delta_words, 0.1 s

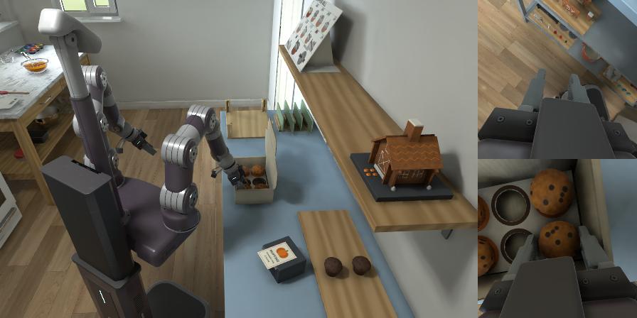R 32 955 1116, 49 87 -2, 5 -5 -100, 66. L -417 860 1290, 48 82 32, 55 1 -84, 38. Base. Camera 997, 0 58 82, 100 0 0

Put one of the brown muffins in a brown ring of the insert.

R up 17 L right 0 B500500500
